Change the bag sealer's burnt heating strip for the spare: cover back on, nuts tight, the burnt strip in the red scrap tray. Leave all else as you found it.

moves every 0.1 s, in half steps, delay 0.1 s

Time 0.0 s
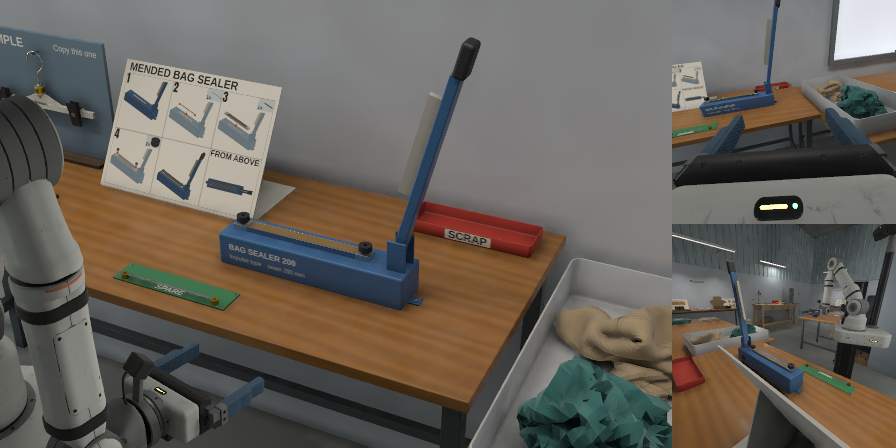C530 R462697499562507578578500437110e415601462

hold
B500500496
B501500487
B503500471
R500500500 B505500453
B506501437
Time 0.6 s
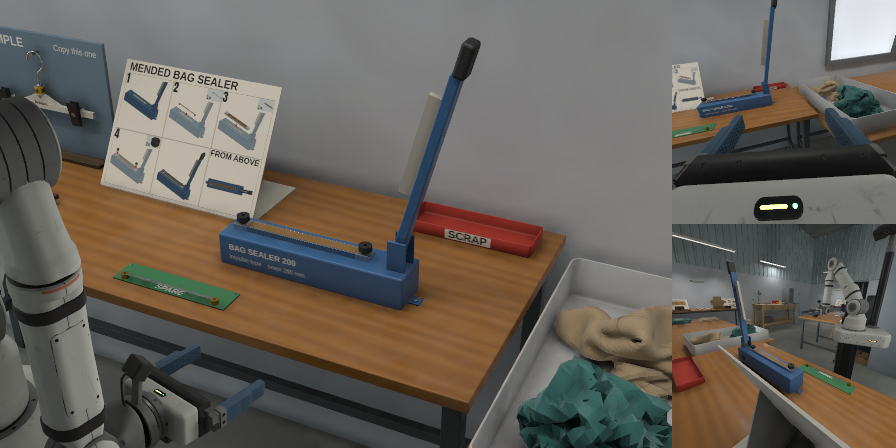C530 R463697496566507575575500434110e415601461

R500500497 B507501422
B508501407
B508503397
R500500500 B508505392
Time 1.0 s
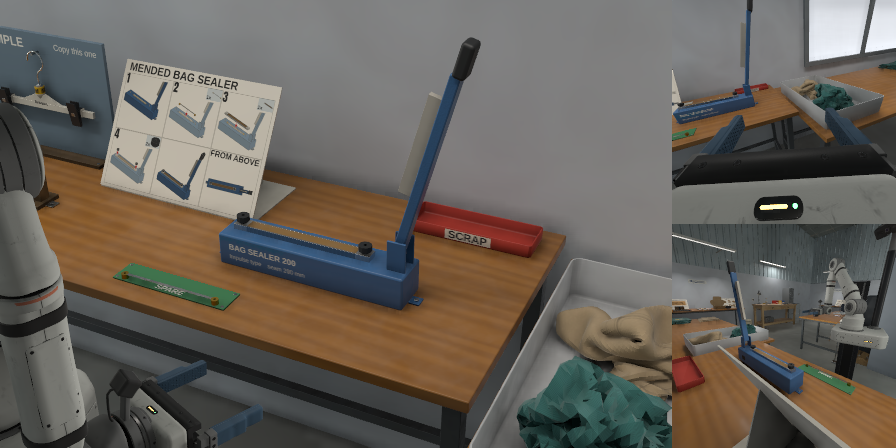C530 R465697483577507564564500423110e411601456

R497498496500502500500 B509505386
R501500498 B509506381
B507510387
B507511396
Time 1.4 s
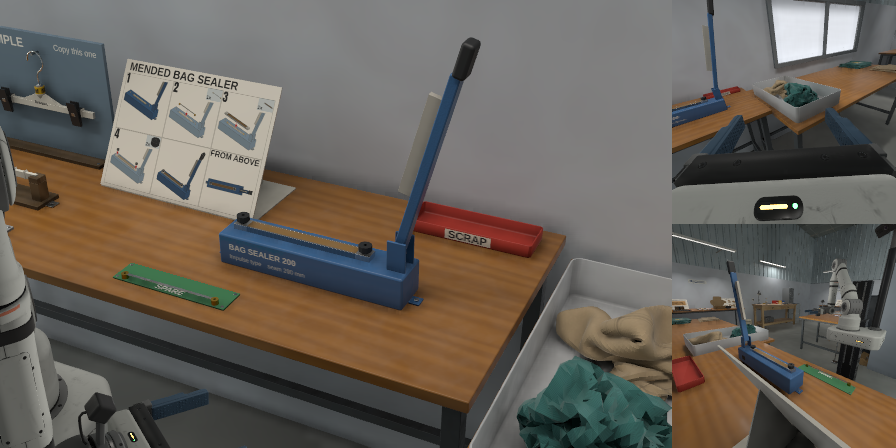C530 R462697465589507545545500411110e404601451

B508510406
B506514423
R498498502 B505516439
B504516455
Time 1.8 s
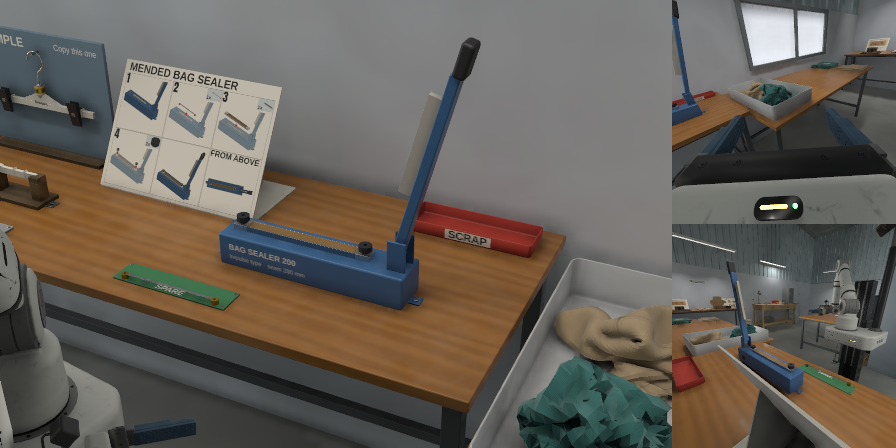C530 R458697452595507531531500405110e400601447

R508502503500498500500 B504517470
R500500502 B510518480
B521518484
B532517482
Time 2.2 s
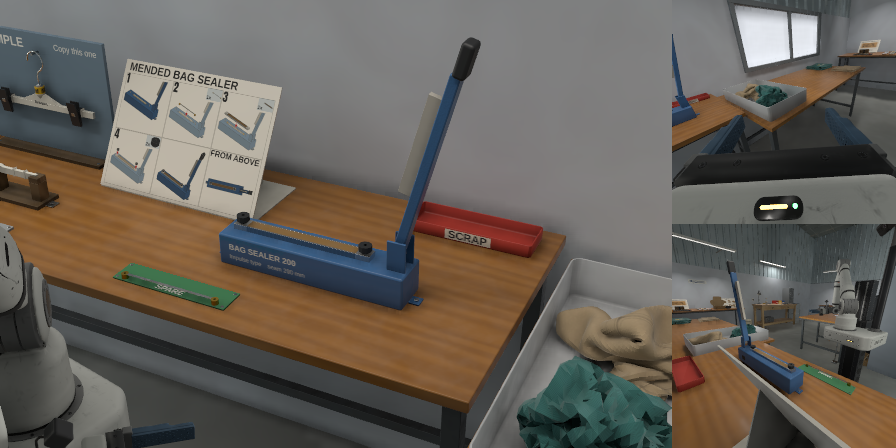C530 R461697455595507530530500405110e402601451

B540516481
R500500502 B547515480
B553515480
B556514480
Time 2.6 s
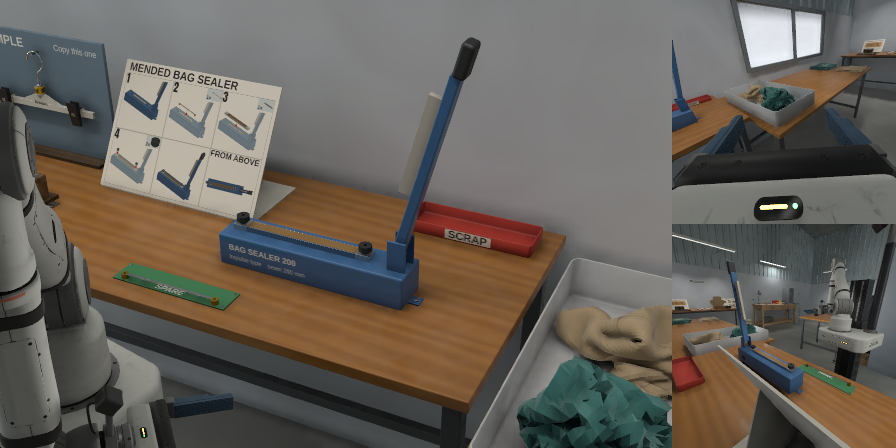C530 R473697470595507530530500405110e414601466

B555513480
B553512479
B548511479
B540511479
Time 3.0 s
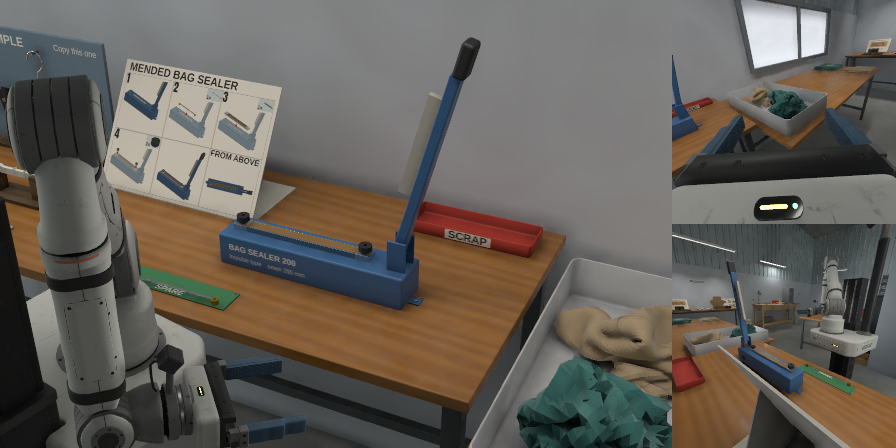C530 R487697488595507530530500405110e428601483

B531511479
B520510479
B509510480
B503510490
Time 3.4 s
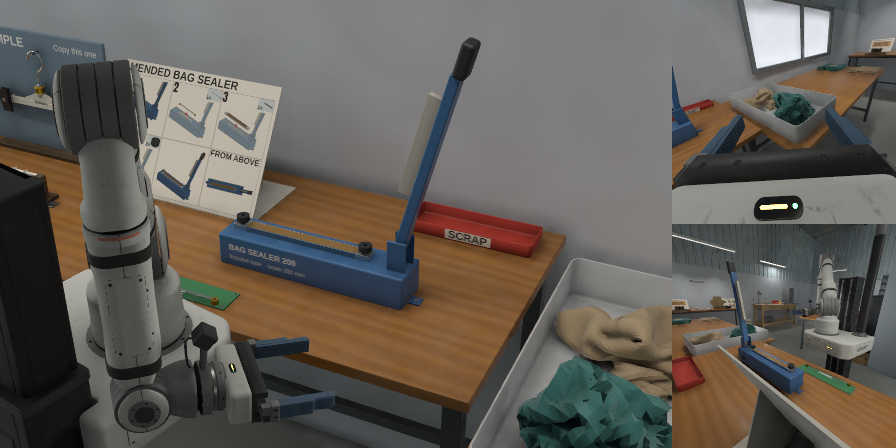C530 R493697496595507529529500404110e433601491

R498500496 B503510512
B507510537
R503500504 B510510558
R501500504 B511509569
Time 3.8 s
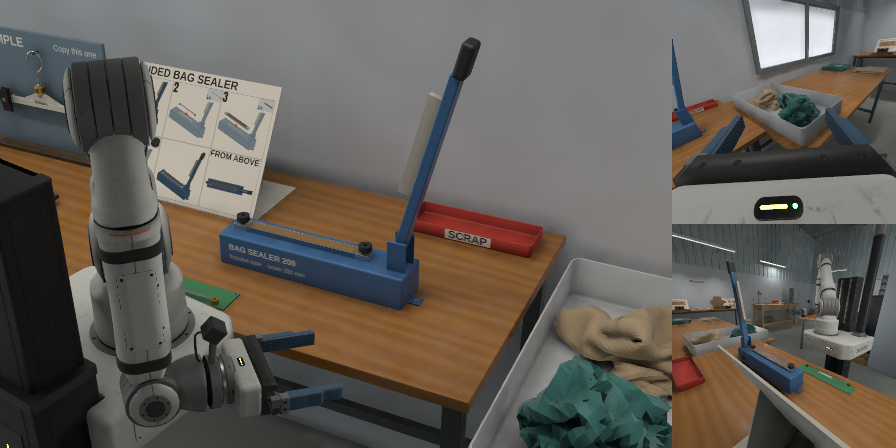C530 R497697504593507535535500406110e438601496

B511508572
B508507565
B504505550
hold
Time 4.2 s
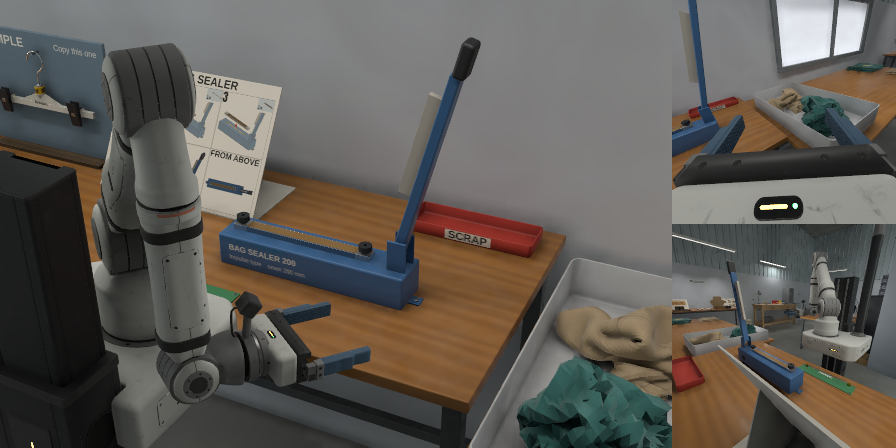C530 R503697519588507547547500412110e445601503

hold
R498498499
R501500498
hold
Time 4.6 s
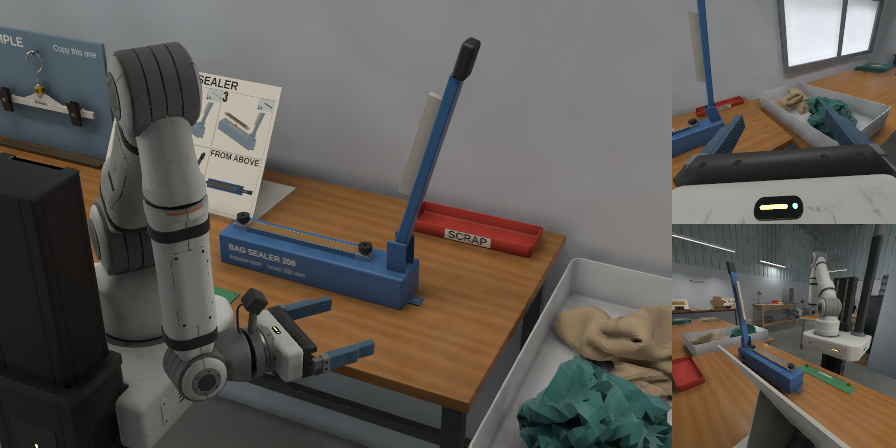C530 R503697521587507549550500413110e446601504

hold
hold
hold
B500500500 E504502
E524510
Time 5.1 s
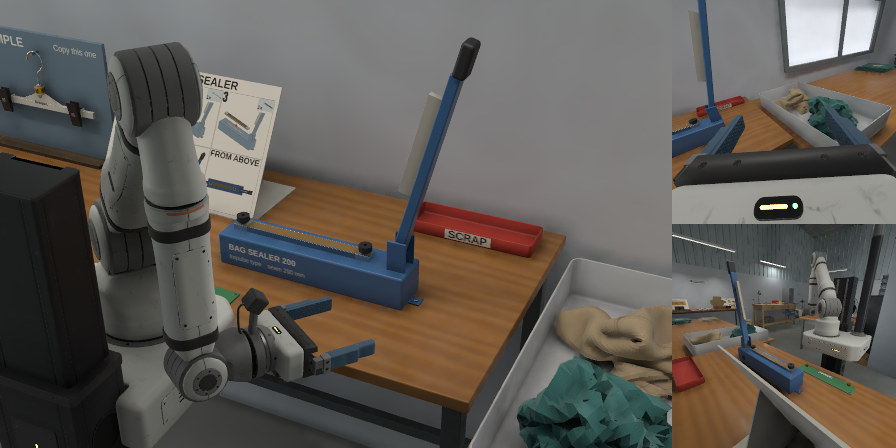C530 R503697522586507550550500413110e446601504

E553523
E580534
E588538
E572531
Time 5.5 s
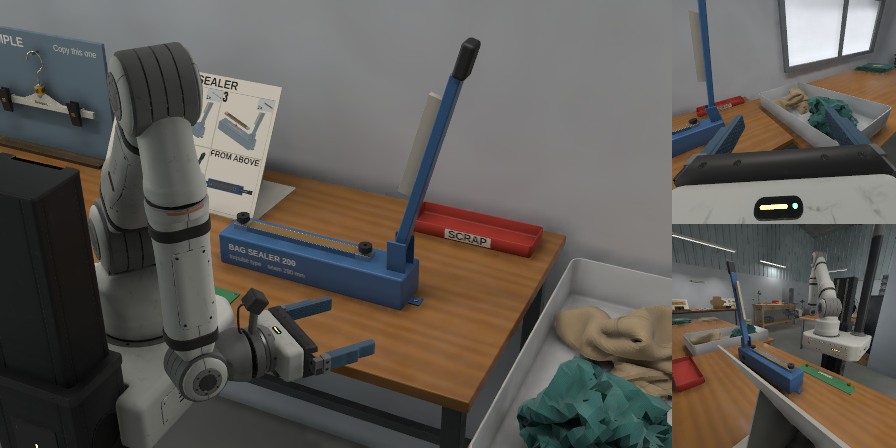C530 R503697522586507550550500413110e446601504

hold
hold
hold
hold
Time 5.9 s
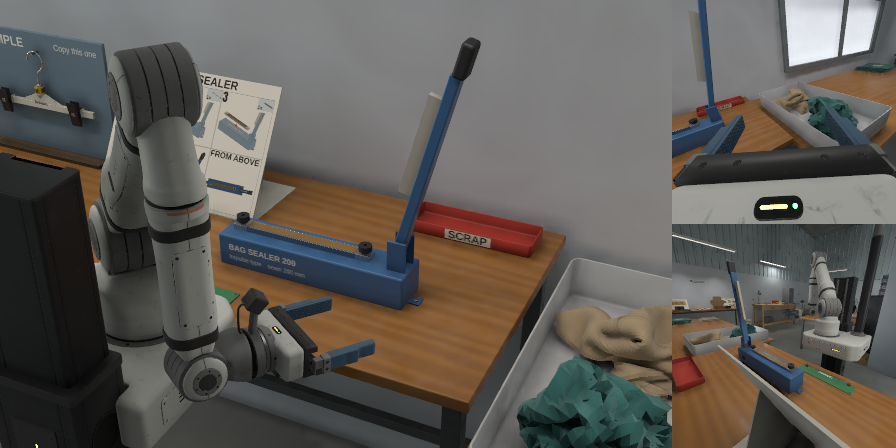C530 R503697522586507550550500413110e446601504

hold
hold
hold
R498504528499482510460
R496508557499462518460
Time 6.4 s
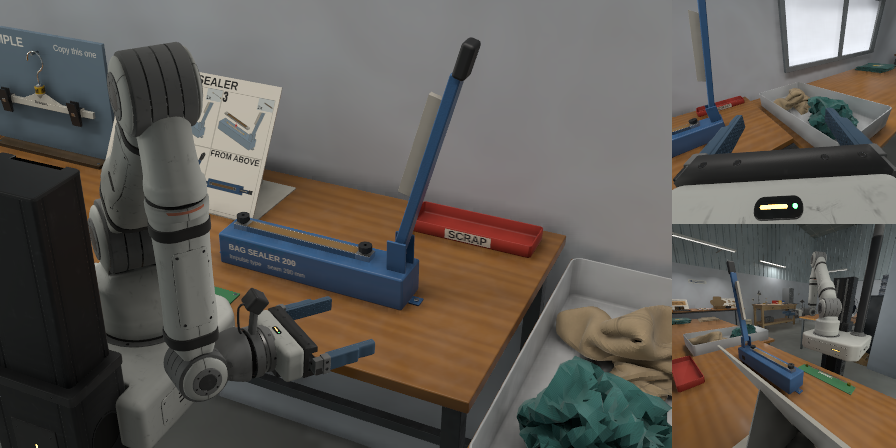C530 R503697523584509553553501415110e447601505

R495508572498452523460
R494510571497452524460
R492510570494452524460
R491510571494452524460
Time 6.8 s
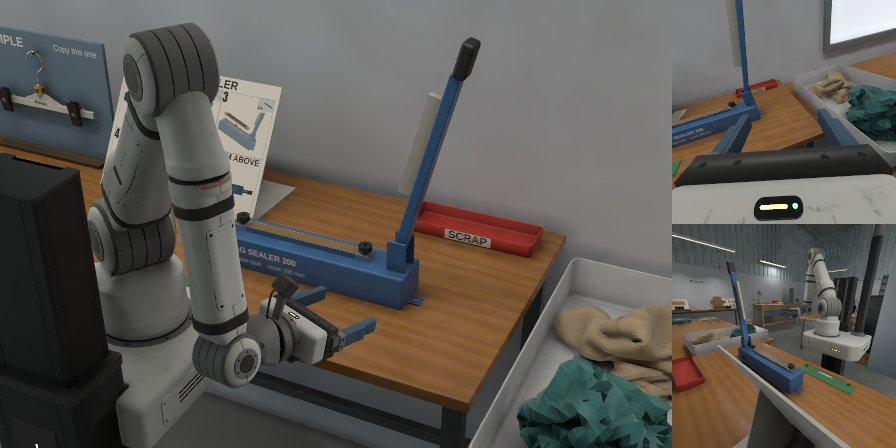C530 R502699538560523577577510437081e452597514

R492510570491452524461
R492510570487454523500
R492510570484454523500
R491510568481456523500
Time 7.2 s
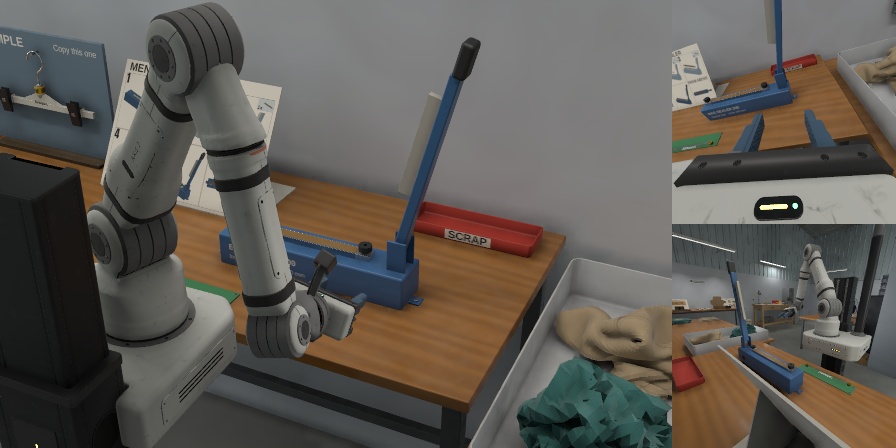C530 R500701552528537589591520463045e457594525

R491510568478456521500
R491510568475456518500
R491512568471456517500
R492512567468458514500
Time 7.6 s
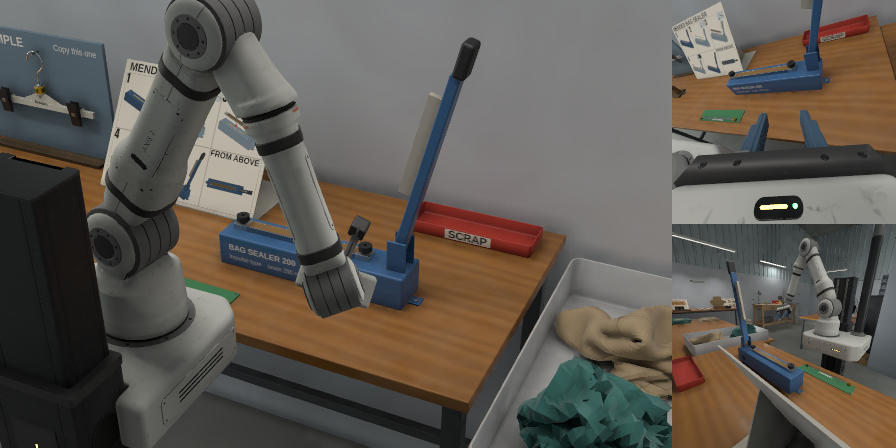C530 R499703564499551586595528485042e460592534

R494512568466458510500
R495512569465460505500
R498512569463460501500
R500510571462460497500
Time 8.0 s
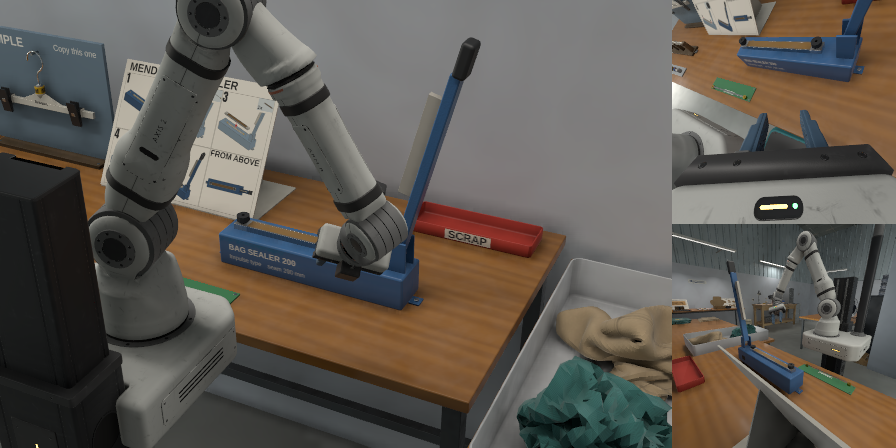C530 R497706580470572563594532507042e461589553

R503510573461460491500
R504512578461462486500
R507514580464462477500
R510512583466462471500
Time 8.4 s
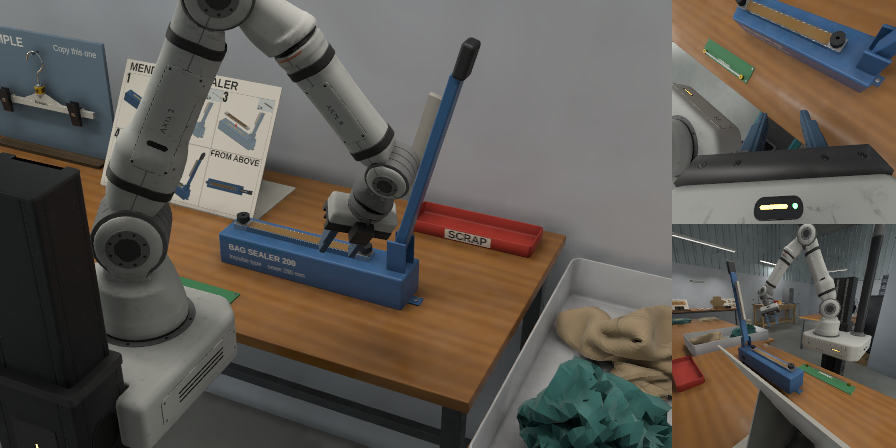C530 R498709596465588532593528525042e458588567

R511510587471462467500
R515510593475462463500
R518512598480462457500
R520514601487462455500
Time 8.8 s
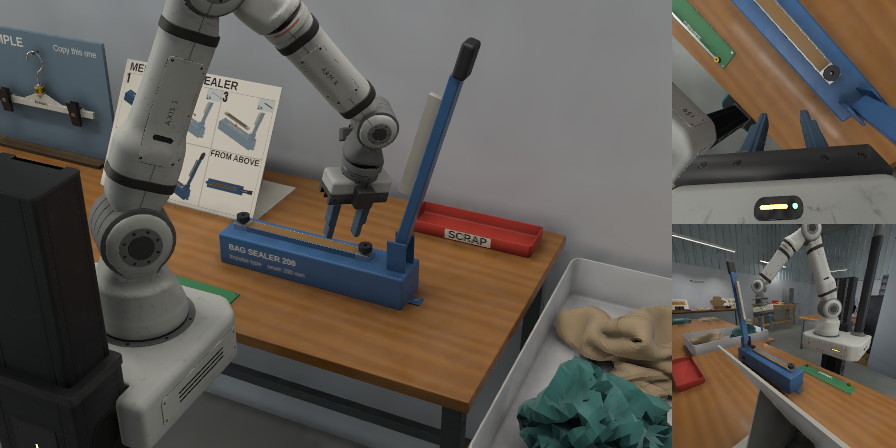C530 R500710612480598509589514543042e454587576

R524526594492468465500
R528540581494476478500
R530548561495486490500
R524544542497494500500
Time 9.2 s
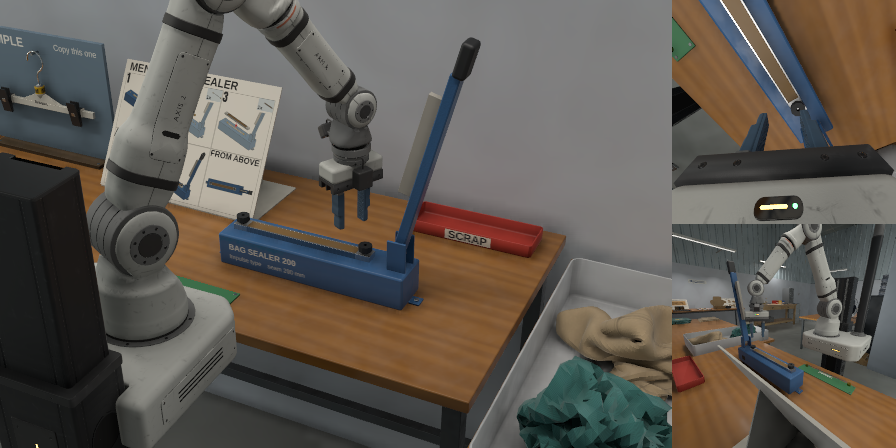C530 R505716631501600501580499560042e454590588

R513526518
R506510505
hold
R499500499500500500500
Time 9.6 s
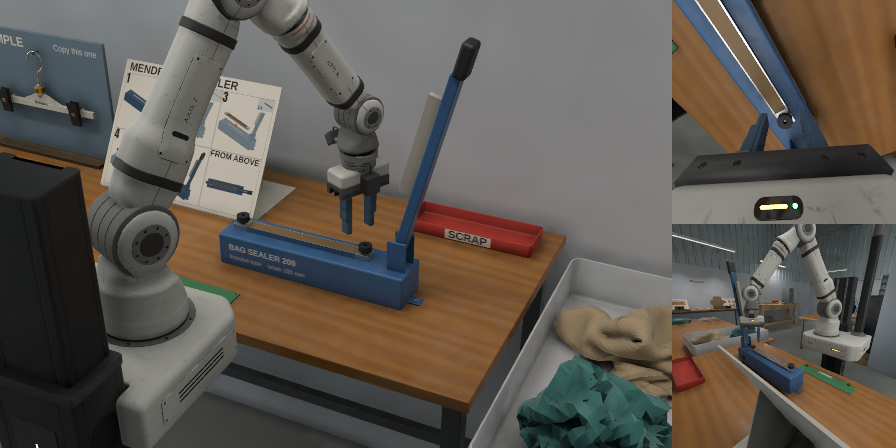C530 R507721635500600500579500561042e460594594

hold
R501502496500520500500
R504504493500554500500
R507508490499584499500
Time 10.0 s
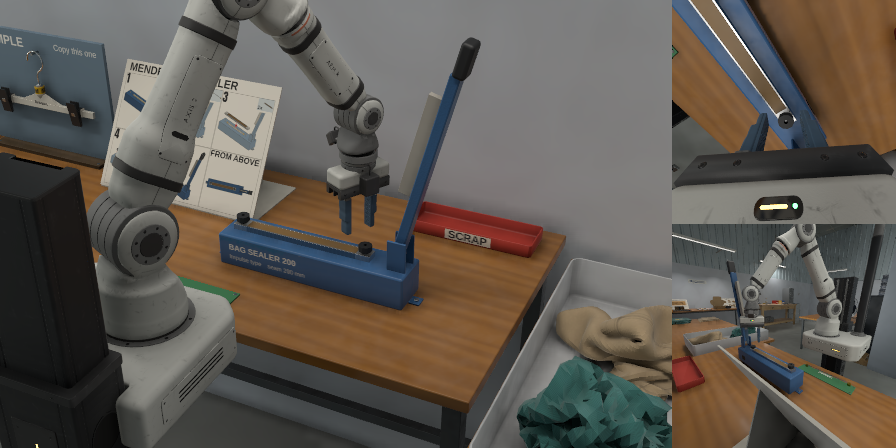C530 R508721634500600500588500548042e460594594

R507510490499594499500
R507512490499596499500
R507512490499596499500
R507512490499596499500
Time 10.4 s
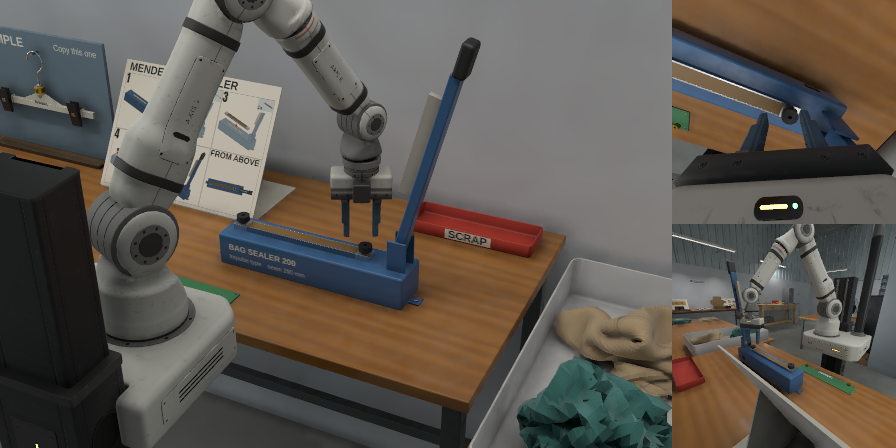C530 R509724632500600499599500484042e462595594

R507514490500596497500
R507522490501580499500
R507534493500550500500
R503532497500524500500
